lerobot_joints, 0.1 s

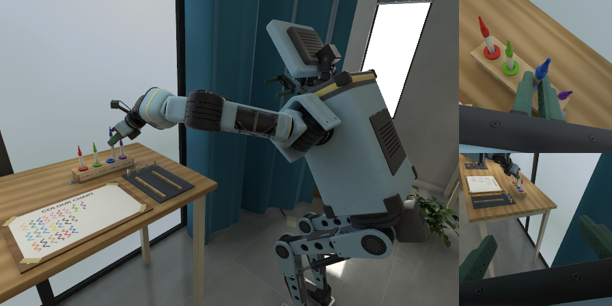R joints 87 35 -14 139 -102 75 -4, 435 -93 300, 46 86 -24, 86 -36 36, 110. L joints -22 116 44 79 -112 46 58, 666 610 118, 62 38 -68, 52 -86 0, 9. Torso joints 288. Base. Camera -231 972 472, 60 -70 -40, -74 -67 6
{"right_j1.pos": 86.8, "right_j2.pos": 34.6, "right_j3.pos": -13.8, "right_j4.pos": 139.1, "right_j5.pos": -101.9, "right_j6.pos": 74.9, "right_j7.pos": -4.4, "right_grip.pos": 100, "left_j1.pos": -21.5, "left_j2.pos": 116.0, "left_j3.pos": 44.2, "left_j4.pos": 79.0, "left_j5.pos": -112.3, "left_j6.pos": 46.4, "left_j7.pos": 58.1, "left_grip.pos": 8, "t1.pos": 288.2, "forward.pos": 0.0, "left.pos": 0.0, "turn_left.pos": 0.0}

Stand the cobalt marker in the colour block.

{"right_j1.pos": 86.8, "right_j2.pos": 34.6, "right_j3.pos": -13.8, "right_j4.pos": 139.1, "right_j5.pos": -101.9, "right_j6.pos": 74.9, "right_j7.pos": -4.4, "right_grip.pos": 100, "left_j1.pos": -24.2, "left_j2.pos": 118.4, "left_j3.pos": 44.4, "left_j4.pos": 74.2, "left_j5.pos": -109.7, "left_j6.pos": 43.8, "left_j7.pos": 56.1, "left_grip.pos": 0, "t1.pos": 288.2, "forward.pos": 0.0, "left.pos": 0.0, "turn_left.pos": 0.0}
